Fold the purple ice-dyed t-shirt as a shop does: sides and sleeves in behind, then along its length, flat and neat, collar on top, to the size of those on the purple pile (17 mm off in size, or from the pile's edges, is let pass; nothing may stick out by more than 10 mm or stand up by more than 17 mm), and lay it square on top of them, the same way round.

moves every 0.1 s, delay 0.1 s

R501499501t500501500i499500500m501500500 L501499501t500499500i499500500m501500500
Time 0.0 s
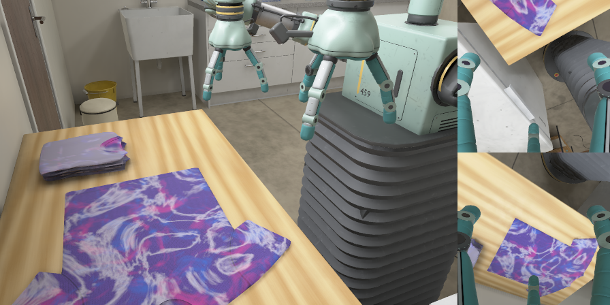C529 R500569456500600500537500407142t500418647i571541647m429541647e496529523 L540553378500600500463500593142t500582647i571459647m429459647e590517334

R500500501t500509500i492496500m508496500 L500501501500495500500t500491500i492505500m508505500
R500501500t500512500i490494500m510494500 L498505501500487500500t500488500i490506500m510506500
R498502500500501500500t500511500i491494500m509494500 L497508502500481500500t500489500i490506500m510506500
R498503499t500508499i491495499m509495499 L496509502500478500500t500492500i491505500m509505500
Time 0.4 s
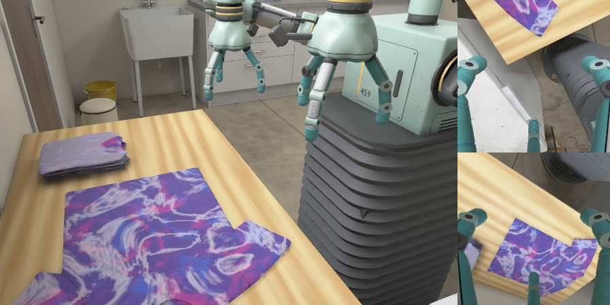C529 R500569456500600500537500407128t500428647i562536647m438536647e496530523 L539554378500600500455500589128t500572647i562464647m438464647e589517334

R497504499500502500500t500506500i491495500m509495500 L496509502500477500500t500494500i490506500m510506500
R498504499t500505500i491495500m509495500 L496509502500477500500t500495500i490506500m510506500
R498504499t500506500i490494500m510494500 L496510502500477500500t500495500i490505500m510505500
R497505499500501500500t500507500i490494500m510494500 L496510502500477500500t500493500i492505500m508505500
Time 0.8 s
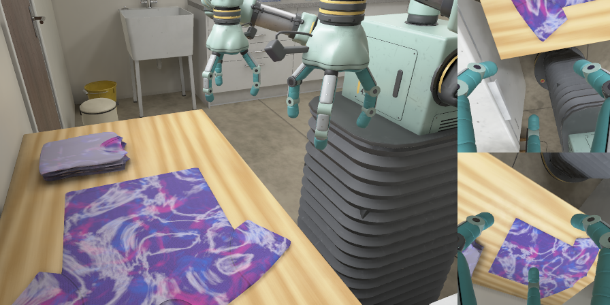C529 R499571456500600500535500406107t500436647i552530647m448530647e496531523 L537558378500600501432500574105t500564647i551471647m449471647e587520334

R497505499500502500500t500508500i490494500m510494500 L496509502499477500500t500492500i496502500m504502500
R496505499t500508500i491494500m509494500 L496509502499477500500t500492500i497502500m503502500
R497505499500502501500t500508500i496498500m504498500 L496509502500477500500t500498500i499500500m501500500
R496506499t500508500i496498500m504498500 L496510502500477500500t500494500i487508499m513508499
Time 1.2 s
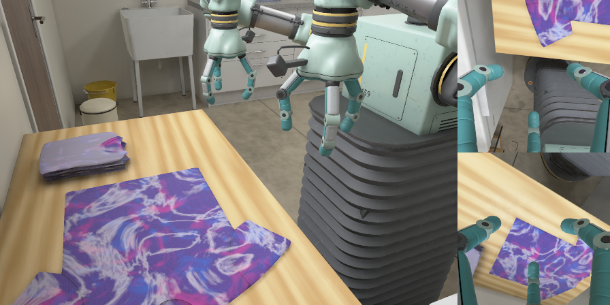C529 R497573455500600500533500406083t500445647i541523647m459523647e496532523 L536562379500600500414500552090t500555647i545474647m455474647e585523333

R496507499500502500500t500508500 L496509502500477501500t500499500i499501500m501501500
R496507498t500502500i494496499m506496499 L496509502500477500500t500497500
R496507498499502500500t500512498i481489495m519489495 L496509502500477500500t500498500
R496506498499502500500t500504499i496498499m504498499 L496510502500477500500
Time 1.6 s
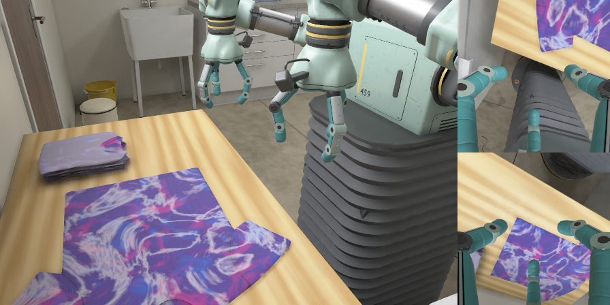C529 R495576454500600500531500405071t500453647i536521646m464521646e495534522 L534565379500600500403500525084t500553647i542476647m458476647e583527333

R495506499500502500500t500502500i505503501m495503501 L496510502499477500500
R495507499500502500500 L496509502500477500500
R496507499500502501500 L496509502500477500500
R496507498500502501500 L496509502500477500500e491515501
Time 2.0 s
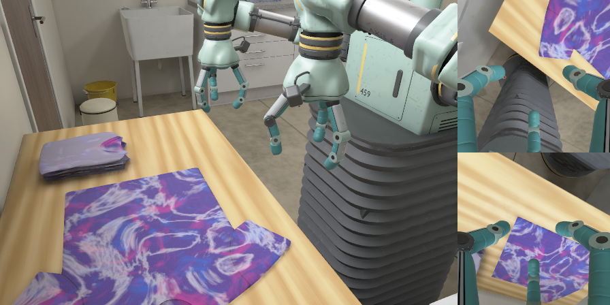C529 R493578453500600500529500404069t500457646i536521647m464521647e495536522 L532569380500600500400500497085t500551647i544475647m456475647e580531333

R495507498500502500500 L496510502499477500500
R495507498500502500500 L496510502500477500500
R495508498500503500500 L496509502500477500500
R495508498 L496509502500477500500
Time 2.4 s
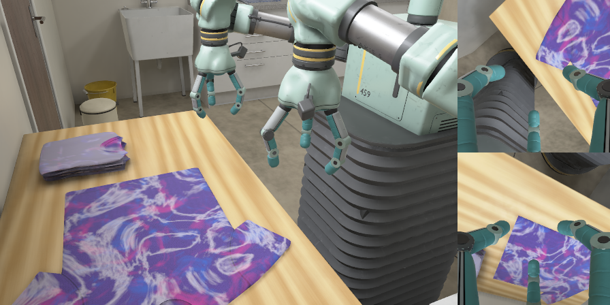C529 R491581452500600500526500404071t500456646i538522647m462522647e494538521 L530573380500600500405500469085t500551647i544475647m456475647e578535333

R495508498500502500500 L497509502500477500500
R495507499500502500500 L497510502500477500500
R495507499500503500500 L497509502500477500500
R495507498 L497509502499477500500
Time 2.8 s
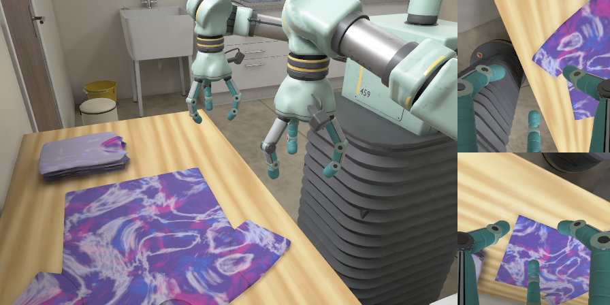C529 R489584452500600500524500403071t500456646i538522647m462522647e494540520 L529577380501600500417501444085t500551647i544475647m456475647e576540333

R495508498500502500500 L497509502499477501500
R495508498499502500500 L498510502500478501500
R495507498499502501500 L498510503500478500500
R495507498500502501500 L498509503500477500500
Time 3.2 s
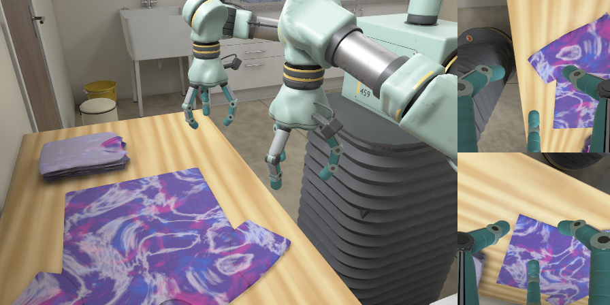C529 R487588451500600500521500402071t500456646i538522647m462522647e493542519 L527581381500600500436500423085t500551647i544475647m456475647e574544334

R495507499500502501500 L497509503500477500500
R496507499500502500500 L497509502500477500500e496507502
R496506498500502500500 L497510502500477500500e497509501
R496506498500502500500 L497509502500477500500e495508503
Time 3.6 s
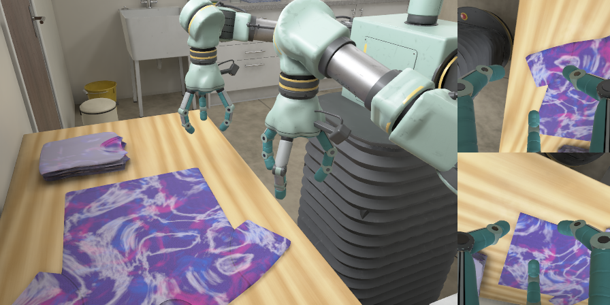C529 R485590450500600500519500402071t500456646i538522647m462522647e493544519 L526584382500600500460500408085t500551647i544475647m456475647e573548334

R496506498500502500500 L497509502500477500500e496508502
R496506499500502500500 L497509502500477500500e497505502
R496506499500502500500 L497510502500477500500e497507502
R496507499500502500500 L498510502500477500500e496513502
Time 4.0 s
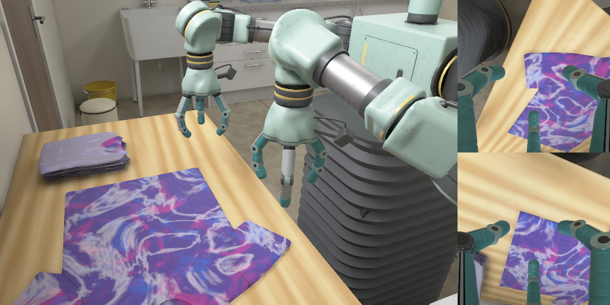C529 R483593449500600500516500401071t500456646i538522647m462522647e493545518 L525588382500600500487500401085t500551647i544475647m456475647e572550335

R496505499e499502496 L498509502500477500500e496510502
R496504498500502500500e499504497 L497508502500477501500e498506503
R497506499 L497510502499477501500
R498505499500502500500 L497510502500477500500
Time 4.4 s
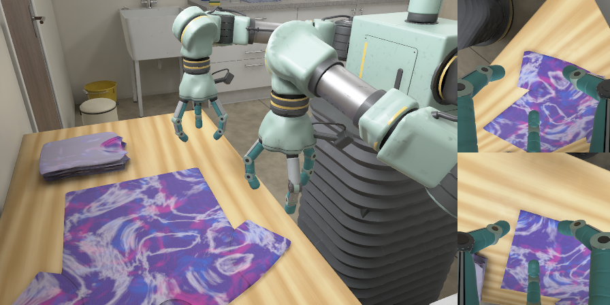C529 R482595448500600500514500401071t500456646i538522647m462522647e492546517 L523592383500600500516500401085t500551647i544475647m456475647e571553335

R498503499 L497509502500477500500
R498503499 L497509502500477500500e497507502
R498504499500501501500 L498509502500477500500e497505502
R498503500 L498509502500477500500e497507503
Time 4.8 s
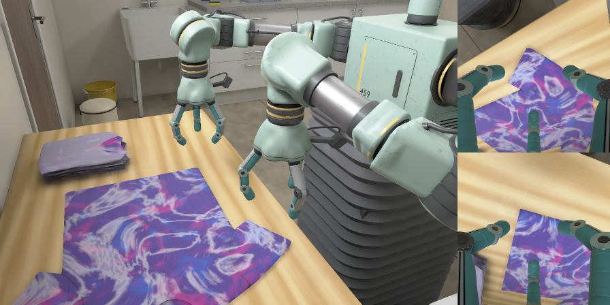C529 R480597448500600500513500401071t500456646i538522647m462522647e492548516 L522596383500600500543500410085t500551647i544475647m456475647e570556336

R499502500500501500500 L499507502500482500500
R499499500 L499502501
hold
hold
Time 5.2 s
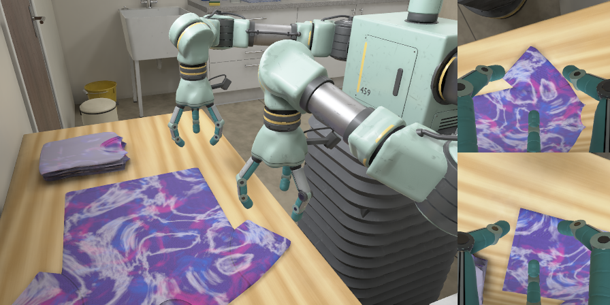C529 R480598448500600500512500401071t500456646i538522647m462522647e492549516 L521598383500600500559500420085t500551647i544475647m456475647e569558336

hold
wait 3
R502497501 L502498501
hold
hold
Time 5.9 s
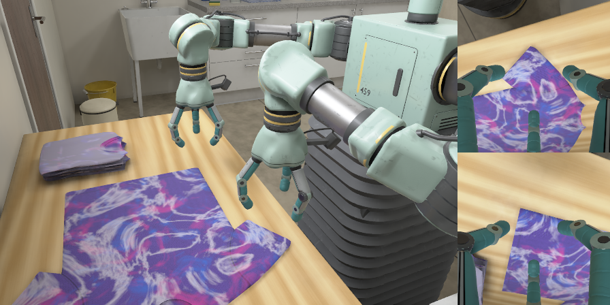C529 R480598448500600500512500401071t500456646i538522647m462522647e492549516 L521598383500600500559500419085t500551647i544475647m456475647e570558336

L501498501
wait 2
L496502495500501500500t500495500i496502500m504502500
L491506488500502500500t500492500i494503500m506503500
L485510480500504500500t500491499i489506499m511506499
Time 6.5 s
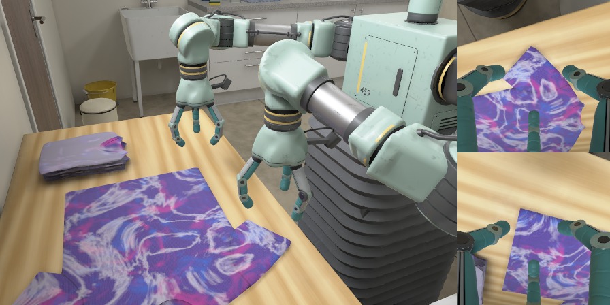C529 R480598448500600500512500401071t500456646i538522647m462522647e492549516 L521598383500600500559500419084t500550647i544475647m456475647e570558336

L482511476500505500500t500497500i498501500m502501500
L480513473500506500500t500495500i496503500m504503500
L478514471500507501500t500490498i488507497m512507497
L477515469499508501500t500478494i473515491m527515491
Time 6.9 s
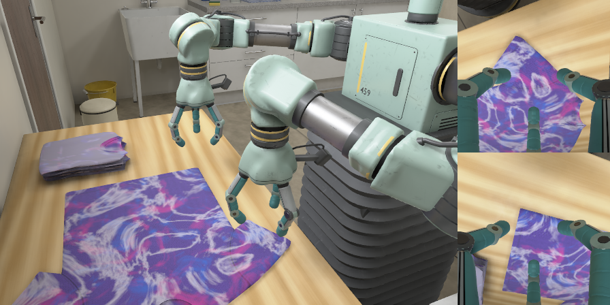C529 R480598448500600500512500401071t500456646i538522647m462522647e492549516 L515602375501600500554500416069t500542647i537479647m463479647e571559336

L476516468499508501500t500496499i495502499m505502499
L476515469499507500500t500507502i508495503m492495503
L477515470500507500500
L478514472500507501500i509495502m491495502
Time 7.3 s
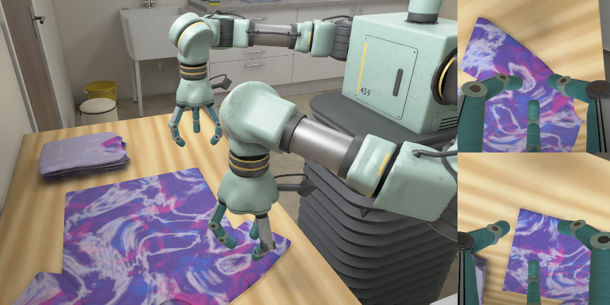C529 R480598448500600500512500401071t500456646i538522647m462522647e492549516 L506608364501600500546500411044t500532645i525485644m475485644e570560336

L480513473500506501500
L483511477499505501500
L486508481499504501500
L491505488499503501500
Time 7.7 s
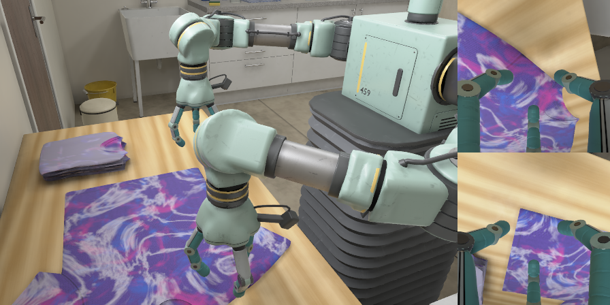C529 R480598448500600500512500401071t500456646i538522647m462522647e492548516 L499613354501600501540500408062t500539647i534480647m466480647e567561338

hold
hold
L501498501500500500500
hold
hold
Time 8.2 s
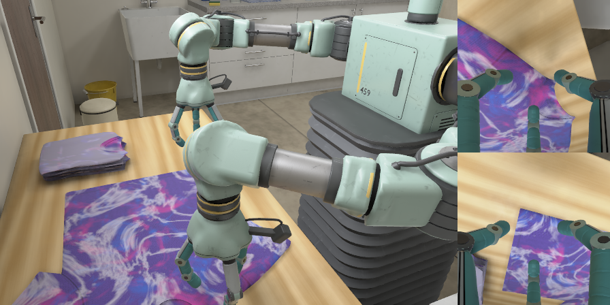C529 R480598448500600500512500401071t500456646i538522647m462522647e492548516 L496615351500600500537500407062t500539647i534480647m466480647e566561339

R491507502499497500500t500504500i496498500m504498500 L502500502t500496500i497502500m503502500
R480515503499493500500t500505500i496497500m504497500 L502501502t500496499i495503499m505503499
R472523505500491500500t500505500i496497500m504497500 L503503501t500485496i482511494m518511494
R470524505500490501500t500505500i496497500m504497500 L502504501t500497499i496502499m504502499
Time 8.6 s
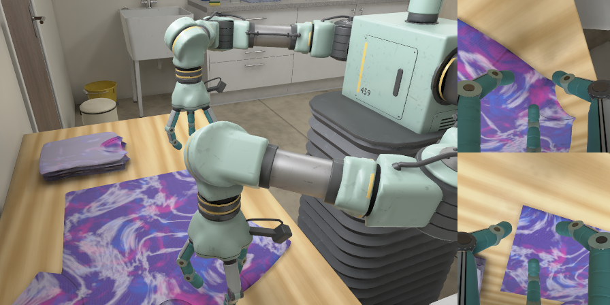C529 R476601448500600500516500401064t500460647i535520647m465520647e492550516 L497615351500600500537500407054t500535646i530482646m470482646e566561339

R471524505500490501500t500502500i498499500m502499500 L503505501t500488497i486508496m514508496
R473522504499490501500t500508498i489494497m511494497 L503505501t500506502i508496503m492496503
R480520503499492500500t500502500i497499500m503499500 L504505501t500506502
R487518502500494500500t500509498i489494497m511494497 L504504501
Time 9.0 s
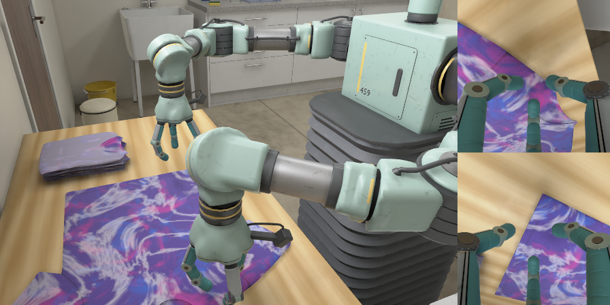C529 R465610449500600500528500404050t500466646i528516646m472516646e492553515 L497618351500600500537500407038t500529645i523487645m477487645e567562339

R491518502500495501500t500498501i503502501m497502501 L504504501
R492519502500496501500t500498501 L503504501
R493519502500496501500 L503504501
R494517501500497500500 L502503501
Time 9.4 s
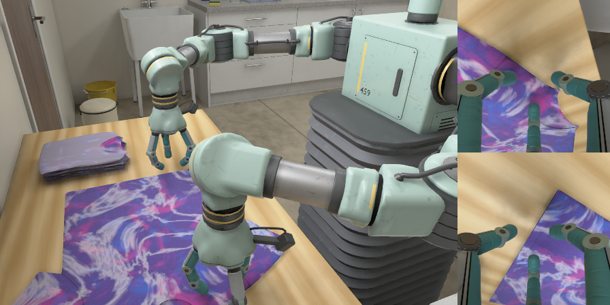C529 R461617450500600500534500406051t500466646i529516646m471516646e492557514 L498620351500600500537500407053t500535646i530483646m470483646e568564338

R497510501 L502501501
R499504501
hold
hold
R501499500
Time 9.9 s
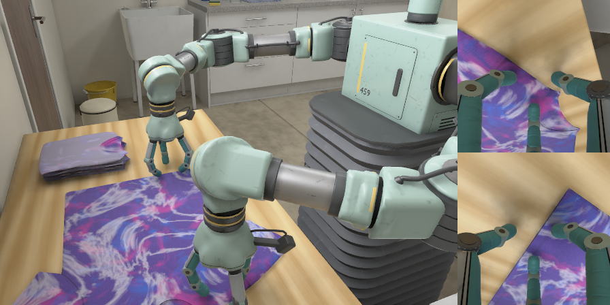C529 R460621450500600500536500407053t500466647i530517646m470517646e492560513 L498621351500600500537500407053t500535646i530483646m470483646e568564338

R501500500 L501500501
R501501500 L501501501
R501502501 L501502501
R501502501 L501502500
R501502501 L501502500
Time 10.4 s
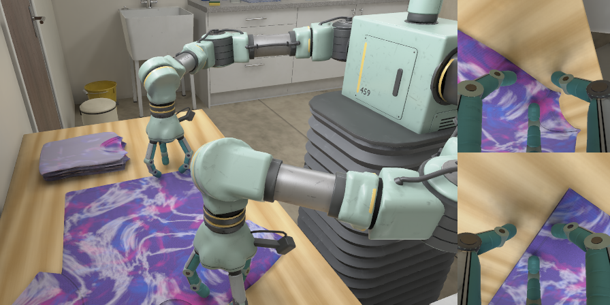C529 R460621450500600500536500407053t500466647i530517646m470517646e492560513 L498621351500600500537500407053t500535646i530483646m470483646e568565338

R501502501 L501502501
R501502501 L501502501
R501503501 L501502501
R501503501 L501502501
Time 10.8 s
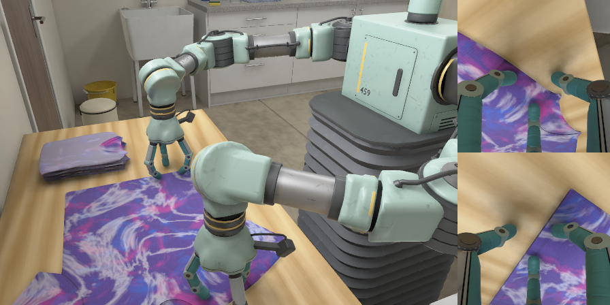C529 R460623450500600500536500407053t500466647i530517646m470517646e492561513 L498623351500600500537500407053t500535646i530483646m470483646e568566338

L501502501
R501503501 Lm500499500
hold
Ri500500501
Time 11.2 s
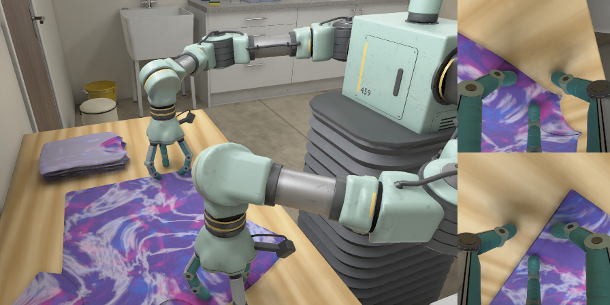C529 R460623450500600499536499407053t500466647i530517646m470517646e492561513 L498623351500600500537500407053t500535646i530483646m470483646e568566338

Rm500500501 Li500499501
Lm500498501
hold
Rt500504500i497498501m503498501 Lt500496500i497501500m503501500
R501502500t500505500i496498500m504498500 Lt500495500i496502500m504502500
Rt500505500i495498500m505498500 L500502501i496502500m504502500
R502502500t500505500i495498500m505498500 L500502502t500495500i496502500m504502500
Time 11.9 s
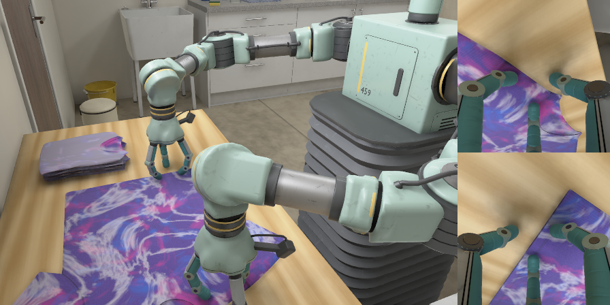C529 R460623450500600499536499407047t500469647i528516647m472516647e492561513 L498623351500600500537500407047t500531646i528484646m472484646e568566338

R502502500t500505500i496498500m505498500 Lt500495500i496502500m504502500
R502502499t500505500i496498500m505498500 L501502502t500495500i496502500m504502500
Rt500505500i496498500m505498500 L501501502t500495500i496502500m504502500
R502502499t500505500i496498500m505498500 L501501502t500495500i496502500
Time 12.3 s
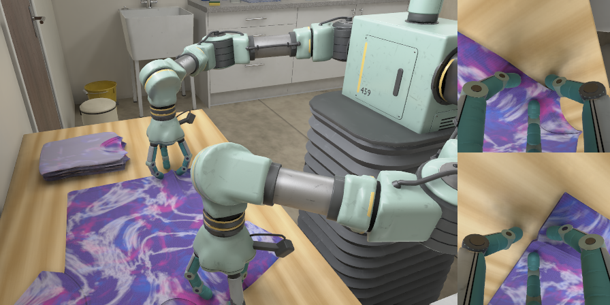C529 R460623449500600499536499407037t500475647i524514646m476513647e492561513 L498623352500600500537500407038t500525646i524486646m476486646e568566339

Rt500505500i496498500m504498500 L501501502t500495500i496502500m503502500
R502502499t500505500i496498500m504498500 L500501502t500495500m503502500
Rt500505500i496498500m504498500 L500501503t500495500i496502500m503502500
R502502499t500505500m504498500 Lt500495500m503501500
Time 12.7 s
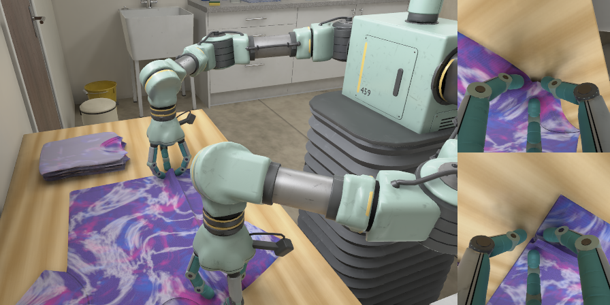C529 R460623449500600499536499407026t500481647i519511646m481511646e492561512 L498623352500600500537500407028t500519646i521488646m478488646e567566339

Rt500505500i497498500m504498500 L501501503t500495500i497502501m503501501
R502501499t500505500i497498501 L501502502t500495500i497502501m503501501
Rt500505500i497498501m504498501 L501502502t500495500i496502500m504501500
R502501499t500505500i497498501 L500502502t500495500i496502500m504502500
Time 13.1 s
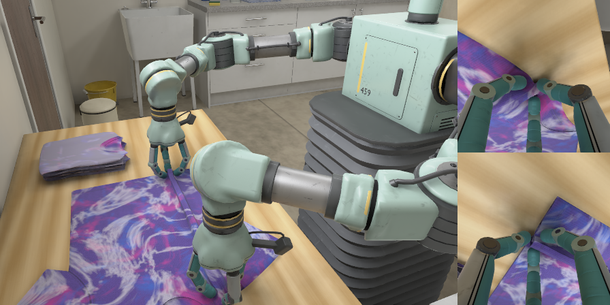C529 R461623448500600499536499407017t500488647i516509646m484509646e492561512 L498623353500600500537500407019t500513647i517491647m481490646e567566339

Rt500505500i496498500m504498500 L500502502t500495500i496502500m504502500
R502503499t500505500i495498500m505497500 L500502502t500495500i496502500m504501500
Rt500505500i495498500m505498500 L501502502t500495500i496502500m504501500
R501502500t500505500i495498500m505498500 Lt500495500i496502501m504501501
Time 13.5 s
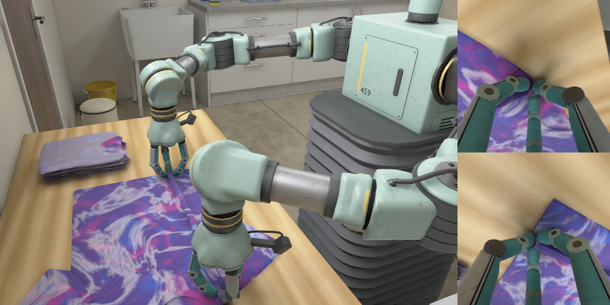C529 R461623447500600499536499407006t500493647i512506647m488506647e492561511 L497623353500600500537500407009t500507647i513493646m485492646e567566339

R501502501t500506500i495498500m505498500 Lt500495500
Rt500506499i499500500m505497500 L501502501t500494499i496502500m504502500
Rt500502498m506497499 Li499501500m505503500
Rt500508496i493496496m507496496 Lt500497498i499501499m506503499
Rt500516491i482489490m516491489 L501502501t500495498i497502499m502501499
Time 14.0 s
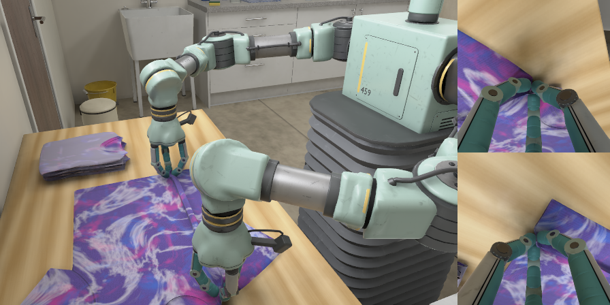C529 R461623447500600499536499407003t500495648i511507648m491505648e492561511 L497623354500600500537500407005t500505648i511493648m488493647e567566339

R502502501t500523486i474485482m524486481 Lt500487493i487508493m512507493
Rt500525483i471483478m526485478 Lt500480488i478513485m521512485
Lt500475483i472517478m527516479
Rt500524484
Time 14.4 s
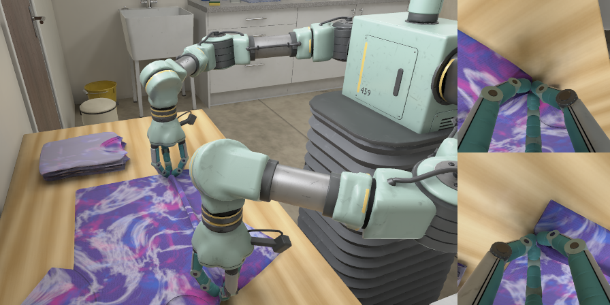C529 R461623447500600499536499407000t500497648i510507647m493504647e492561511 L497623354500600500537500407003t500504648i510493647m489493647e567566339

Li473517479
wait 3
R501499501500499500500 L501499501500501500500
R500496501 L501496501
R500493501501499500500 L501492501500501499500
R500489501 L500489501
R500486500 L500485501
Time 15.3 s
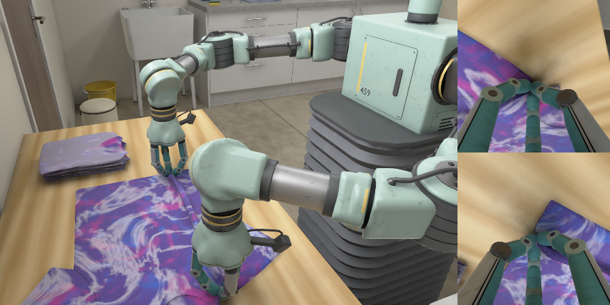C529 R461622447500600500537500407000t500497647i510507647m493504647e492561511 L497622354500600500536500407003t500503648i510493647m490493647e567565339

R500483500 L500484501
R500482500 L500482500
R500481500 L499481500
R499481500 L499480500
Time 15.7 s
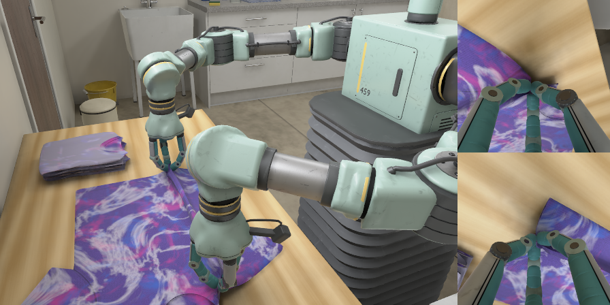C529 R460617447500600500537500407000t500497647i510507647m493504647e492557510 L497617354501600500536500407003t500503648i510493647m490493647e566562339

R499481500 L499480500
R500482500 L500481500
R500483500 L500484500
L501489500
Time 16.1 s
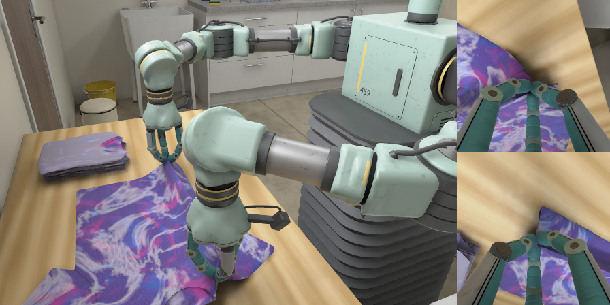C529 R460611447500600500537500407000t500497647i510507647m493504647e492553510 L496611353501600500536500407003t500503648i510493647m490493647e565558340

R500494501
R501498501 L501498501
hold
hold
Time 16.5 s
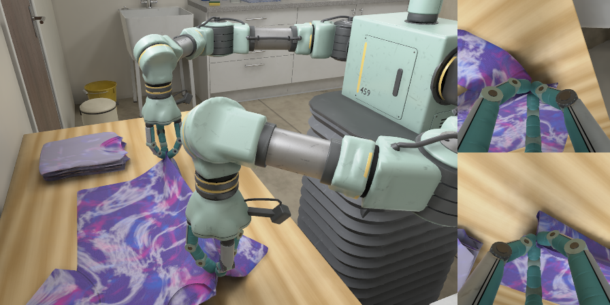C529 R459608447500600500537500407000t500497647i510507647m493504647e492551510 L496608353501600500536500407003t500503648i510493647m490493647e565556340

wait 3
R500493501 L500493500
R500487501 L500487500
R499480500 L499480500
R499477500 L499476500
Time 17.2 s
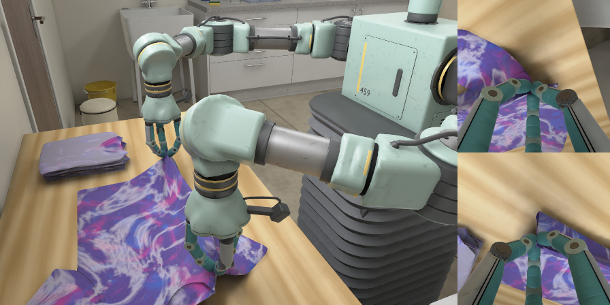C529 R459607447500600500537500407000t500497647i510507647m493504647e492550510 L496607353501600500536500407003t500503648i510493647m490493647e565555340

R499474499 L499474499
R499472500 L498471499
R498470500 L498470499
R497469500 L497469500499500501500
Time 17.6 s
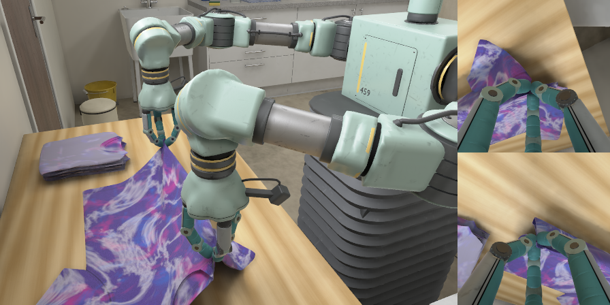C529 R459599446500600500537500407000t500497647i510507647m493504647e492545508 L495599353501600500536500407003t500503648i510493647m490493647e564550341

R498469500 L498470500
R498470500499500500500 L498471499
R499472500 L499472499
R498474500 L498473499
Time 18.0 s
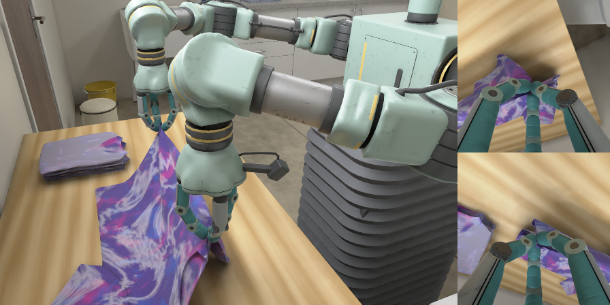C529 R457588446500600500537500407000t500497647i510507647m493504647e493538507 L494588352500600499536499407003t500503648i510493647m490493647e563543343

R499478500 L499477500
R499481500 L499481500
R501488501 L500487500
R501493501
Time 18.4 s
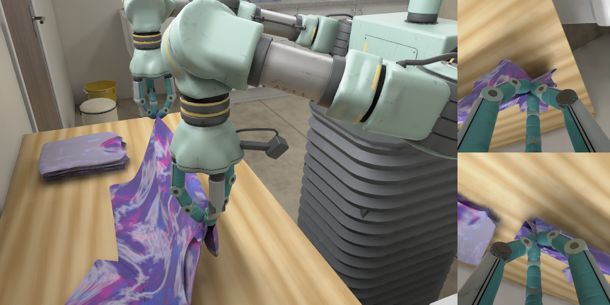C529 R456580446500600500537500407000t500497647i510507647m493504647e495533505 L493580352500600499536500407003t500503648i510493647m490493647e562537345

hold
hold
hold
hold
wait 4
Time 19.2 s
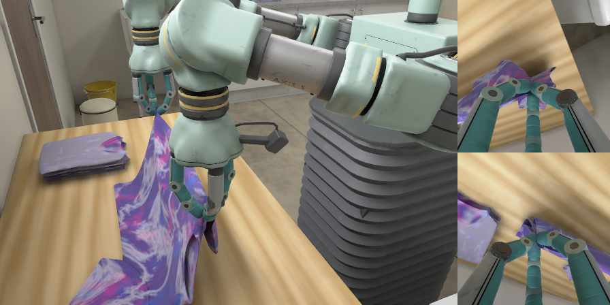C529 R456579446500600500537500407000t500497647i510507647m493504647e495532504 L493579352500600499536499407003t500503648i510493647m490493647e562536345

R497499499 L498499499501499500500
R493500497501501501500 L493500497
R488501495 L489501496
R487503495 L487503495
R487504496 L488504496
